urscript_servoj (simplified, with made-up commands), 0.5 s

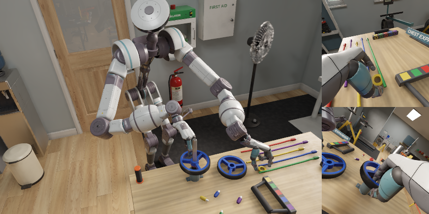R joints 62 41 -48 121 4 -89 67, 726 -183 897, 29 -9 -95, 92 -25 30, 22, tips 20 32 153, 27 75 154, 5 74 154. L joints 81 16 -60 64 9 -84 120, 969 126 786, 39 -14 -91, -34 -94 0, 38, tips 22 -18 153, 21 -98 154, 8 -54 93. Torso joints 450. Base. Camera 1427 -756 1774, -72 43 -54, 55 83 -8
right: servoj([1.0809, 0.7231, -0.8450, 2.1126, 0.0779, -1.5491, 1.1625])
right: rq_move(207)
right: set_thumb([0.020, 0.032, 0.153])
right: set_index([0.027, 0.075, 0.154])
right: set_middle([0.005, 0.074, 0.154])
left: servoj([1.4195, 0.2746, -1.0493, 1.1172, 0.1547, -1.4592, 2.0893])
left: rq_move(174)
left: set_thumb([0.022, -0.018, 0.153])
left: set_index([0.021, -0.098, 0.154])
left: set_middle([0.008, -0.054, 0.093])
set_torso([0.450])
set_base([0.000, 0.000, 0.0000])

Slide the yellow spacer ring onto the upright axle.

right: rq_move(182)
right: set_thumb([0.021, 0.030, 0.153])
right: set_index([0.029, 0.086, 0.154])
right: set_middle([0.006, 0.086, 0.155])
left: servoj([1.4151, 0.2726, -1.0497, 1.1115, 0.1497, -1.4525, 2.0932])
left: rq_move(173)
set_base([0.000, 0.000, -0.0002])
